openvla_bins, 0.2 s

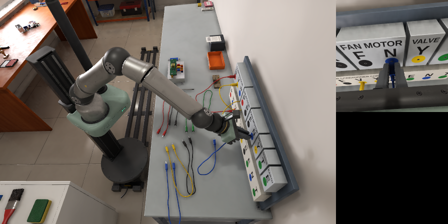R 315 93 740, 87 33 37, -3 79 -62, 11. Base. Camera 1710, -10 -61 -79

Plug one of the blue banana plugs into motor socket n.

132 128 128 128 128 128 0 128 128 128
